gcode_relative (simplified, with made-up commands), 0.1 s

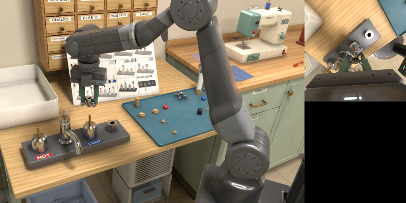R 601 -75 190, 0 0 -100, -97 -24 0, 34. Camera 158 769 760, 22 -83 -51, -95 -30 9

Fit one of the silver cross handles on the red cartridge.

G91 G1 X16.5 Y17.5 Z5.9 A-0.1 B0.1 C-1.4 S0.0
